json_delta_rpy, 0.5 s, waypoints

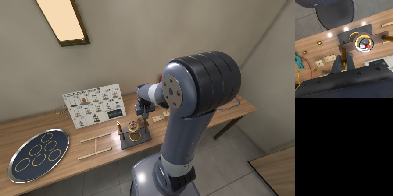R 374 25 240, 0 0 -100, 0 100 0, 16. Base. Camera 17 128 803, 66 -22 -72, -31 -95 0

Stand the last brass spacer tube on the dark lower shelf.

{"arm": {"position": {"x": 0.0, "y": 0.0, "z": -8.0}, "rotation": {"roll": 0.0, "pitch": -0.1, "yaw": -0.5}, "grip": 0.10}}
